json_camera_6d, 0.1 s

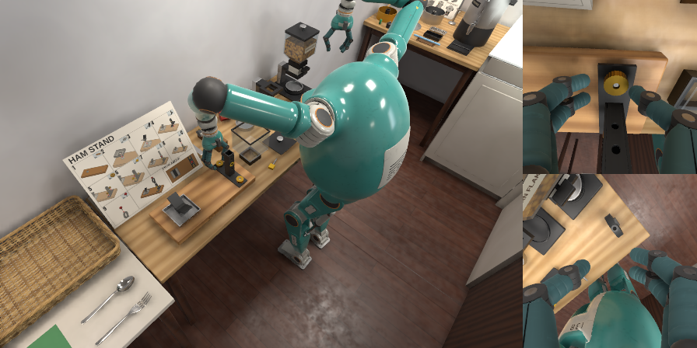R 323 -549 1389, -6 61 79, 99 -6 12, 44, tips 0 -31 145, 12 30 147, -12 30 147. L -175 -50 1289, 9 70 71, 67 -57 47, 43, tips 0 30 145, 12 -30 147, -12 -30 147. Base. Camera 1059, 4 -62 -79
{"right": {"position": [0.323, -0.549, 1.389], "rotation": [-0.124, -0.786, 0.605, 0.991, -0.063, 0.121], "gripper": 0.044, "thumb": [0.000, -0.031, 0.145], "index": [0.012, 0.030, 0.147], "middle": [-0.012, 0.030, 0.147]}, "left": {"position": [-0.175, -0.050, 1.289], "rotation": [-0.733, -0.434, 0.524, 0.674, -0.568, 0.472], "gripper": 0.043, "thumb": [0.000, 0.030, 0.145], "index": [0.012, -0.030, 0.147], "middle": [-0.012, -0.030, 0.147]}, "base": [0.000, 0.000, 0.000]}

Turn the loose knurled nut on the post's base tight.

{"right": {"position": [0.323, -0.549, 1.389], "rotation": [-0.124, -0.786, 0.605, 0.991, -0.063, 0.121], "gripper": 0.044, "thumb": [0.000, -0.031, 0.145], "index": [0.012, 0.030, 0.147], "middle": [-0.012, 0.029, 0.147]}, "left": {"position": [-0.171, -0.051, 1.299], "rotation": [-0.912, -0.213, 0.351, 0.389, -0.722, 0.572], "gripper": 0.044, "thumb": [0.000, 0.031, 0.145], "index": [0.012, -0.030, 0.147], "middle": [-0.012, -0.030, 0.147]}, "base": [0.000, 0.000, 0.000]}
